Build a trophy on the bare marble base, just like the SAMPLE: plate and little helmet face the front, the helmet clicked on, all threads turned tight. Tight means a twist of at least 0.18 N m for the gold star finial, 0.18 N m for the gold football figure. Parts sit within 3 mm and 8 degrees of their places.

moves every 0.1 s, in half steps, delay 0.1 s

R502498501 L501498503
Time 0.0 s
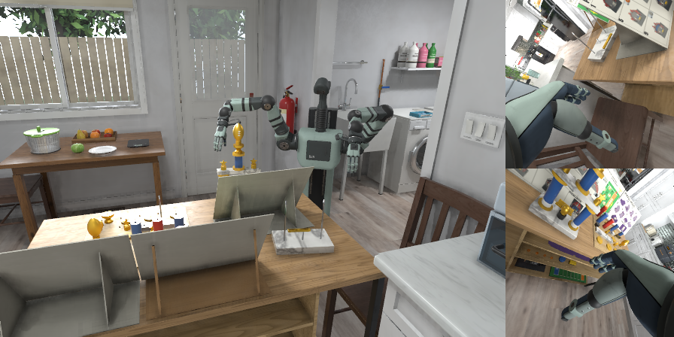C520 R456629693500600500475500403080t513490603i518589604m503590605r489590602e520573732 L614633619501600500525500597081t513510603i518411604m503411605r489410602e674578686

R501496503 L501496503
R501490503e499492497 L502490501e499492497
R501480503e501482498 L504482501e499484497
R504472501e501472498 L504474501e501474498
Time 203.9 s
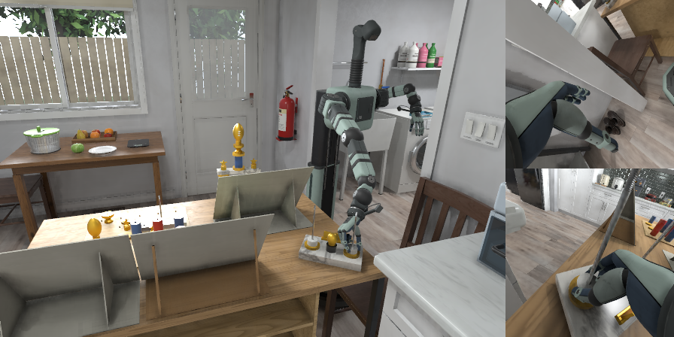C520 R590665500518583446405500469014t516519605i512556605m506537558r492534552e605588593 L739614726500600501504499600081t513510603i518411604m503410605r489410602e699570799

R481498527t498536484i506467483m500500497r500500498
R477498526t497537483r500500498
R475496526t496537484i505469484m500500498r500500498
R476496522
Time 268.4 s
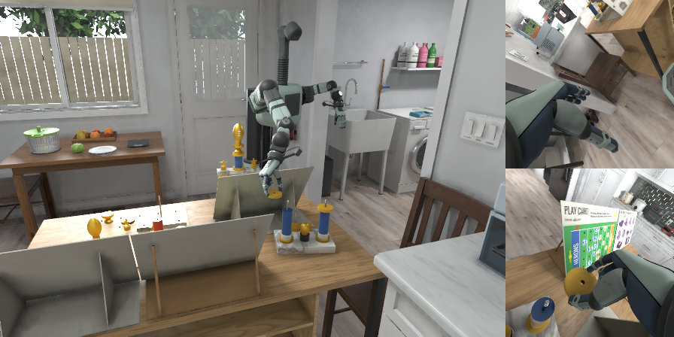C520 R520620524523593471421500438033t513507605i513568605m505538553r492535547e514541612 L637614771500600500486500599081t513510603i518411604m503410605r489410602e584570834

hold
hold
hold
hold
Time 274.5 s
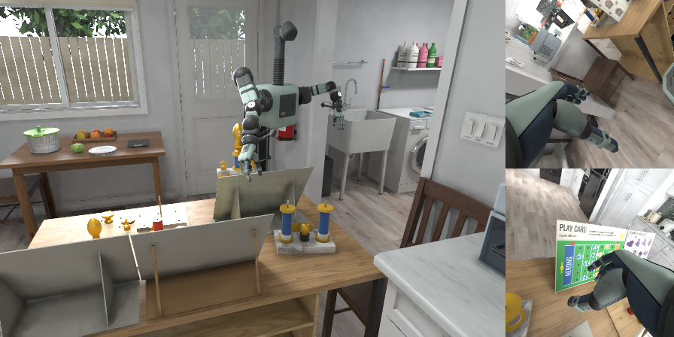C520 R496605523533592478444501417036t513505605i513573605m505536563r492534556e481529615 L630615761500600500491500600081t513510603i518411604m503410605r489410602e580570827

B472444453
R503496505 B473446454
B475451458
B480459465
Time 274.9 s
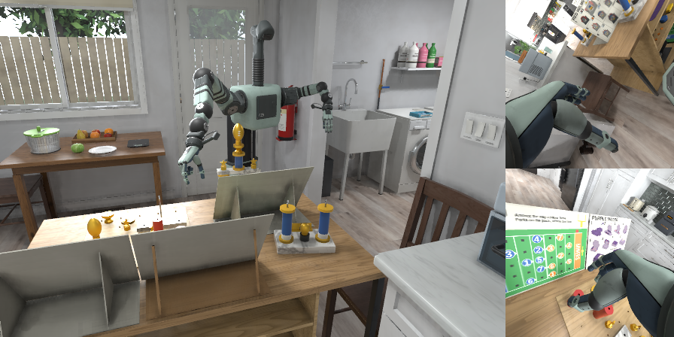C520 R442606519531592474433502426036t513505605i513573605m505536563r492534556e442529614 L607614738501600501505499600081t513510603i518411604m503410605r489410602e568570811

B485470474
B492482485
hold
hold
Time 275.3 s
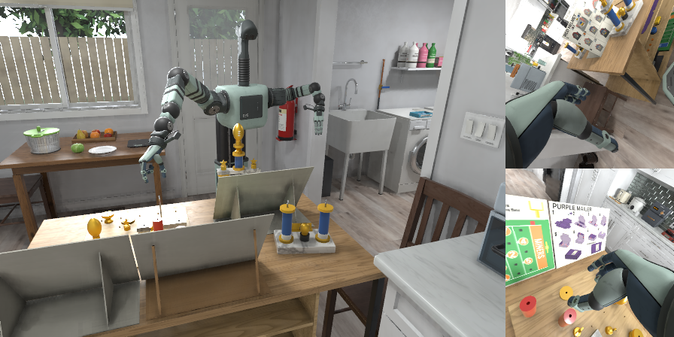C520 R411606522529592472427502431036t513505605i513573605m505536563r492534556e419529616 L593614726501600501513499599081t513510603i518411604m503410605r489410602e561570801

hold
hold
hold
hold
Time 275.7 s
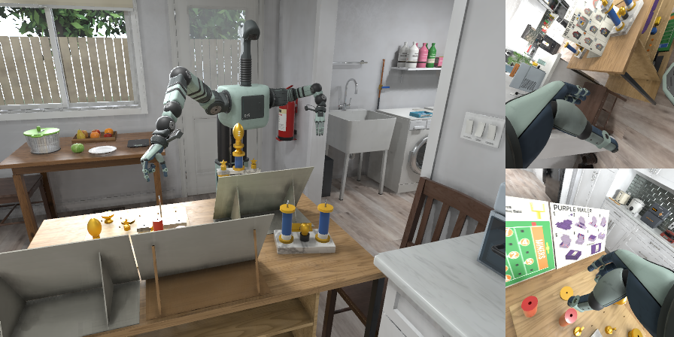C520 R414605522528592472427501431036t513505605i513573605m505536563r492534556e419529615 L595615726500600500513500599081t513510603i518411604m503410605r489410602e561570801

hold
hold
hold
hold
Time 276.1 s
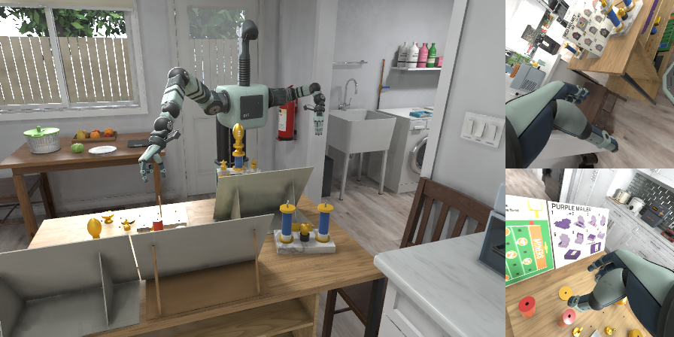C520 R412606522528592472427501431036t513505605i513573605m505536563r492534556e419529615 L594614726501600500513499599081t513510603i518411604m503410605r489410602e561570801

R463504518501486498500
R426516533499470497500
R413534542499462496500
R420548540499462496500
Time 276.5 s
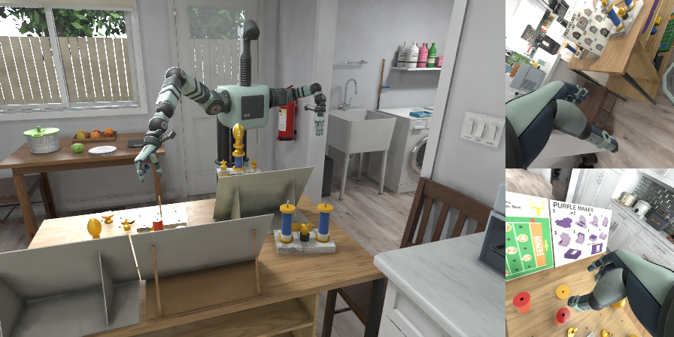C520 R406607525531592475435501424036t513505605i513573605m505536563r492534556e411530619 L594614726500600500513500599081t513510603i518411604m503410605r489410602e561570801

R432558535499462497500
R447564536499462497500
R468568540499464496500e463558505
R489576547499464496500e472558502
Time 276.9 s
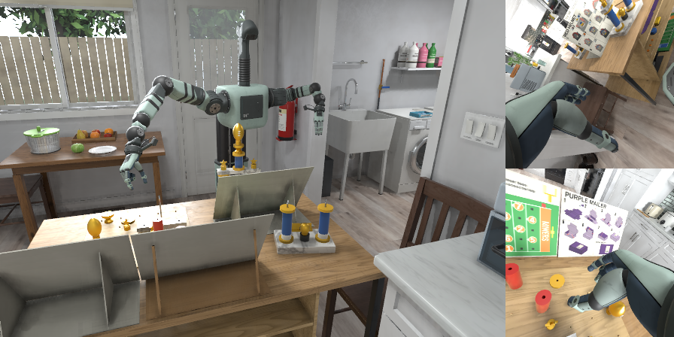C520 R391619533539591484458502409036t513505605i513573605m505536563r492534556e398540623 L594614726501600500513500599081t513510603i518411604m503410605r489410602e561570801

R504580547499462497500
R512584548497462497500
R514584548497464495500
R515580547499466496500
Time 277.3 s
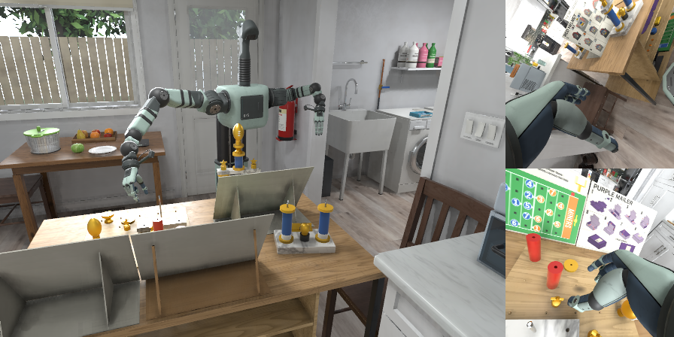C520 R391636542544590494484502401036t513505605i513573605m505536563r492534556e392553624 L594614726501600500513500599081t513510603i518411604m503410605r489410602e561570801

R509554532501476498500
R505528518500486500500
R506512508498492499500
R506512508500494500500
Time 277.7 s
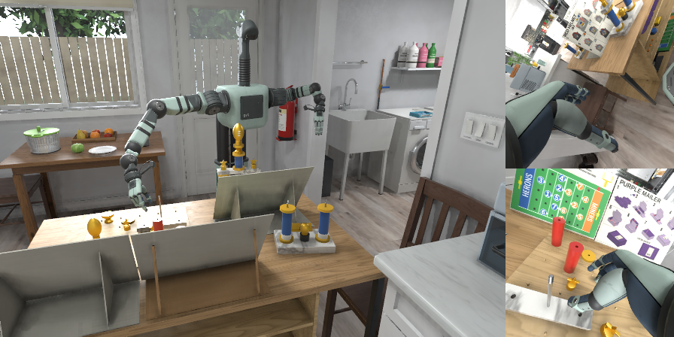C520 R393648549545589502502501400036t513505605i513573605m505536563r492534556e388565627 L594614726501600500513500599081t513510603i518411604m503410605r489410602e561570801

R503514509500494500500
R501512509500494500500
R498508508500496500500e501510504
R500508506498494499500e506508494 Le501502498
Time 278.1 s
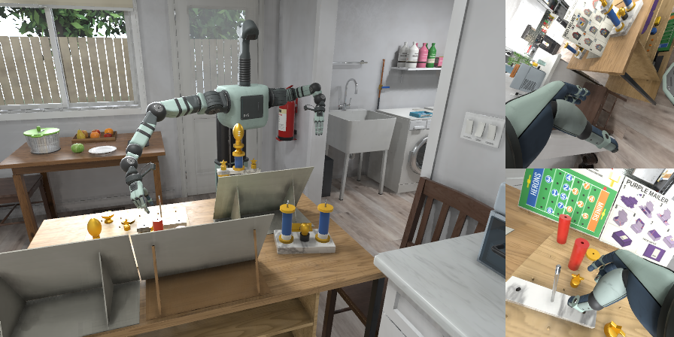C520 R393651551545589504507501400036t513505605i513573605m505536563r492534556e386569630 L594614726501600500513500599081t513510603i518411604m503410605r489410602e561570801

R504512508498494499500e509510490 Le501502498
R501512509500494500500
R502510507500494500500
R503512509501494498500
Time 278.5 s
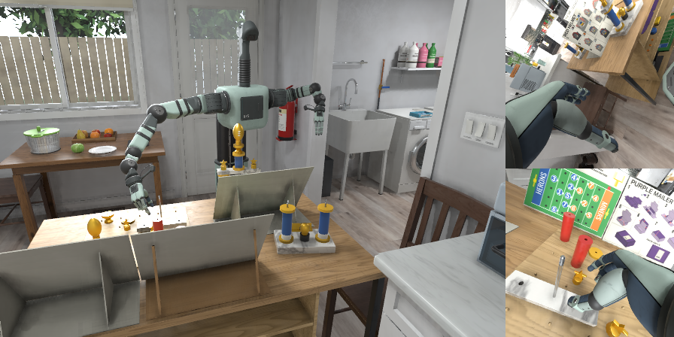C520 R394654552545589505511500401036t513505605i513573605m505536563r492534556e388571628 L594614726501600500513500599081t513510603i518411604m503410605r489410602e561570801

R505518512501492498500
R506524514498490499500
R505528518498488499500
R507528519501486498500
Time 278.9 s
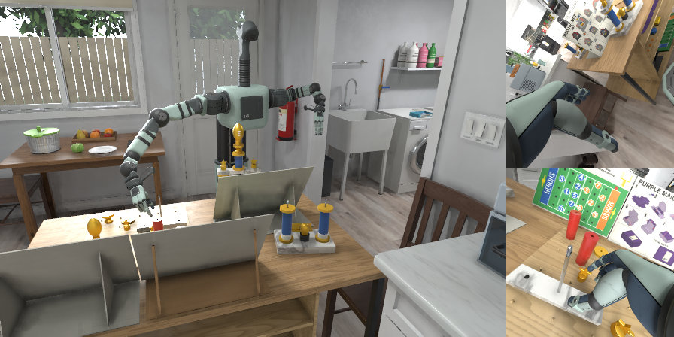C520 R395657554545589508517500401036t513505605i513573605m505536563r492534556e391576625 L594614726501600500513500599081t513510603i518411604m503410605r489410602e561570801

R507530519501486498500
R505530518500488500500
R501520515
R499506508500498500500
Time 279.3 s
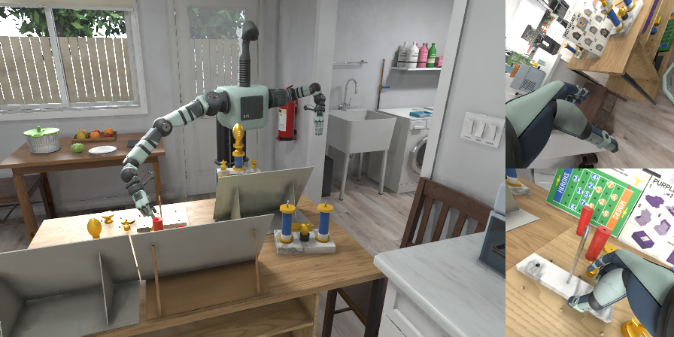C520 R396664557545588512526500403036t513505605i513573605m505536563r492534556e393587626 L594614726501600500513500599081t513510603i518411604m503410605r489410602e561570801

hold
hold
R519514500
R537528497t500501500i500498500
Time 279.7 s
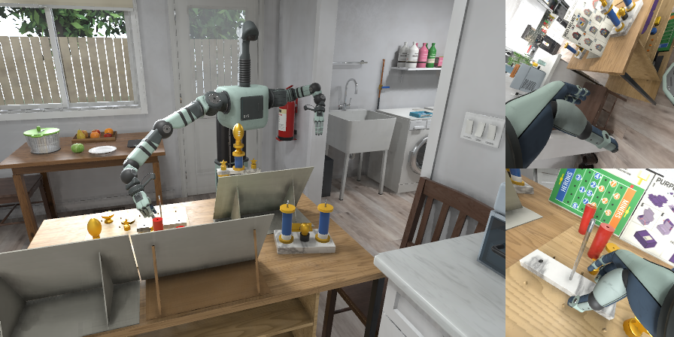C520 R396665558545588513527500404036t513505605i513573605m505536563r492534556e393588626 L594614726501600500513500599081t513510603i518411604m503410605r489410602e561570801

R537536495t500504500i500495500
R521534498i500495500
R506524502t500504500i500495500
R501510503t500504500i500495500
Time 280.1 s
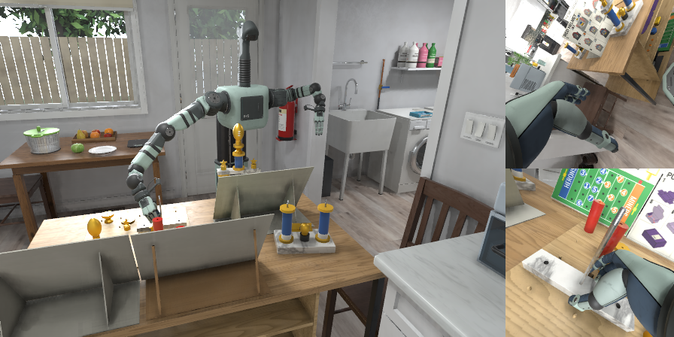C520 R402672557545588513527500404032t513508605i513569605m505536563r492534556e397592625 L594614726501600500513500599081t513510603i518411604m503410605r489410602e561570801

R499502502t500504500i500495500
R499500502t500504500i500495500
Rt500504500i500500501
Rt500504500i500501500
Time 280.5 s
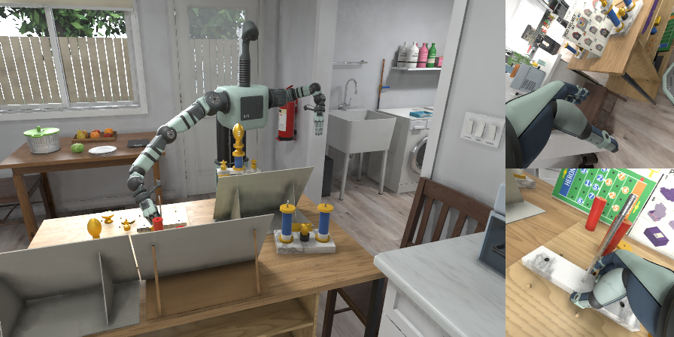C520 R402673557545588513527500404026t513512605i513565605m505536563r492534556e398594625 L594614726501600500513500599081t513510603i518411604m503410605r489410602e561570801

Rt500506499i501492499m500500499r500500499
Rt501519496i502478494m500500497r500500498
R503494499t502531490i504467488
R503472497t503533489i505465487m500500497r500500497e485454493
R501446496t503534488i504465486m500500497e471412493
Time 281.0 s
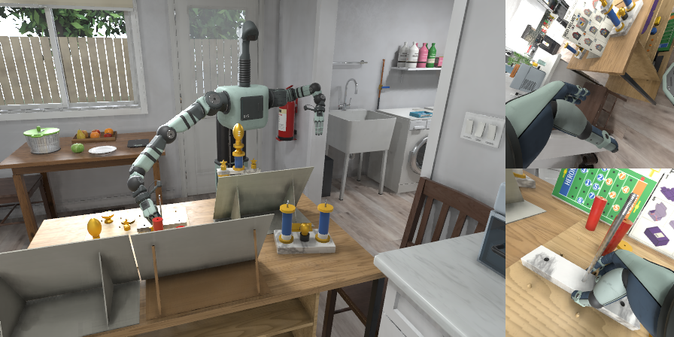C520 R402673557545588513527501404022t512515604i518563605m505537560r492534554e397594625 L594614726501600500513499599081t513510603i518411604m503410605r489410602e561570801

R504430493498504499500t505535488i499466486r500500498e462400501
R511432491500504500500t507535487m500500497r500500498e463416511
R517432485500504500500r500500498
R524428476500506500500
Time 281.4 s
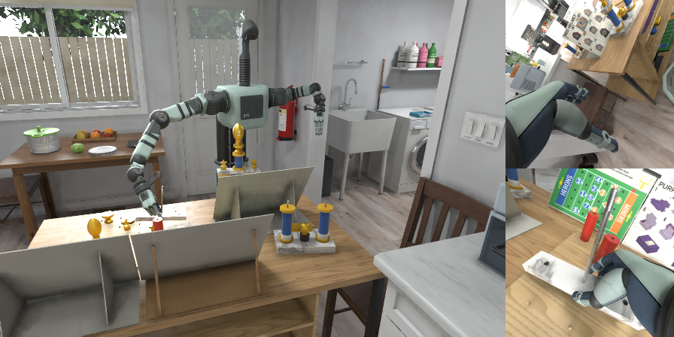C520 R404660555545588512525500403022t512515605i513563605m505537557r492534551e391576625 L594614726501600500513499599081t513510603i518411604m503410605r489410602e561570801

R534414467500508500500m500500498r500500498
R544404455500508500500
R552408447501508503500
R560422437501508503500m500501498r500501498
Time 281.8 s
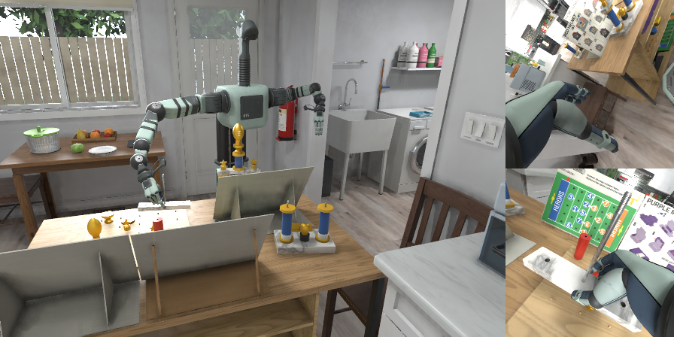C520 R411643547546588509519500402022t513515605i513563605m505537555r492534549e386569630 L594614726501600500513499599081t513510603i518411604m503410605r489410602e561570801

R567436427500508500500
R570448424500510500500
R579452429500510500500
R586452439499510502500r500501499
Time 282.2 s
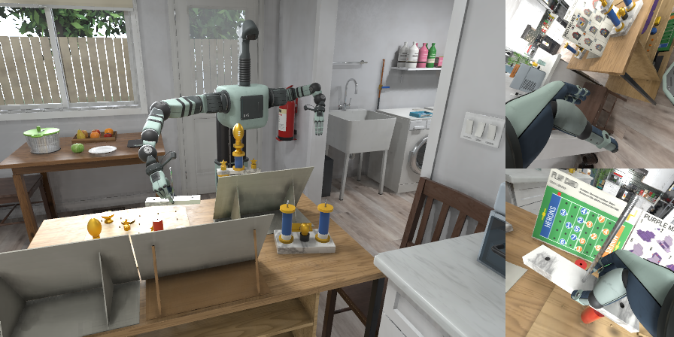C520 R425631532546588507513501401022t513515605i512563605m505538553r492535547e394566621 L594614726501600501513499599081t513510603i518411604m503410605r489410602e561570801

R594454454497510501500
R600454469498510499500
R606456483500510500500
R608456490500510500500
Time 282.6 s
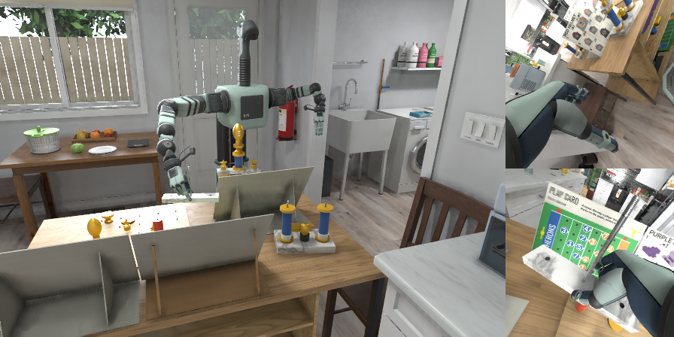C520 R445623522547588504506501400022t513515605i512563605m505538553r492536547e404562613 L594614726501600500513499599081t513510603i518411604m503410605r489410602e561570801

R611462493499508502500
R611470495497508501500e555494473
R613480496498510499500e563500472
R590490499500508500500e557498478
